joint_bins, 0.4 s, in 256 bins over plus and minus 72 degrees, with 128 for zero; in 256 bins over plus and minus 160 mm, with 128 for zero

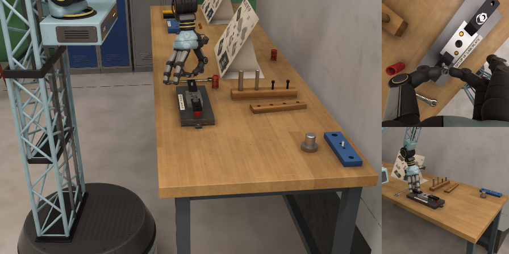R joints 23 47 41 139 88 -41 56, 478 36 101, 8 -21 -97, -74 -67 9, 15, tips 0 -21 158, 30 101 173, 0 18 160, -30 102 173. Torso joints 678. Base. Camera 517 -1674 775, -2 88 -47, 100 2 -1

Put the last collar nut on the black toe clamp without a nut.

127 133 125 129 113 128 141 1 128 128 128 128 128 128 128 128 128 128 128 128 128 128 128 128
